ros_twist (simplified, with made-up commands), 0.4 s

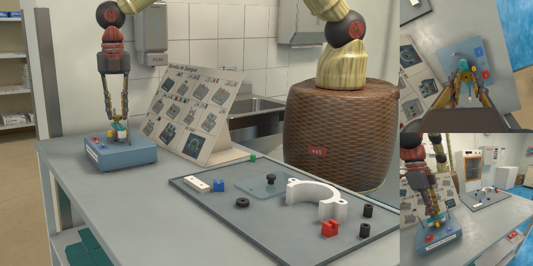R 614 -475 149, 1 1 -100, 77 -64 0, 27. Camera 1337 393 401, -76 -58 -28, -61 79 0

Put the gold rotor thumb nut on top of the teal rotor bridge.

twist: {linear: {x: 0.000, y: -0.002, z: -0.025}, angular: {x: 0.00, y: 0.00, z: 0.00}}
gripper: {position: 0.017}
